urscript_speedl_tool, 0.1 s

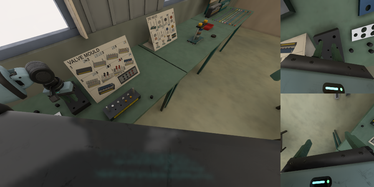R 421 174 171, 0 100 0, -99 0 11, 110. L -393 465 276, 0 100 0, -97 0 -24, 28. Base. Head 6 55. Camera 575, 0 82 57, 100 0 0

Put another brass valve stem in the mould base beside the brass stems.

speedl(in_tool([0.000, 0.000, 0.000, 0.00, 0.00, 0.00]), a=5) # right
rq_move(0) # right
speedl(in_tool([-0.121, 0.193, 0.003, 0.00, 0.00, 0.00]), a=5) # left
rq_move(189) # left
set_base([0.000, 0.000, 0.00])
set_head([0.00, 0.00])
